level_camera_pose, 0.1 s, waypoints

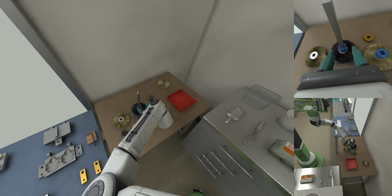R -27 552 378, -48 57 67, 81 0 58, 56. Base. Head -31 50. Camera 649, 0 77 64, 100 0 0
R493638345452557567581500558056 B500500500 E500500

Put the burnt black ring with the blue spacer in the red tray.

R491637346453557567582500558056 E497499
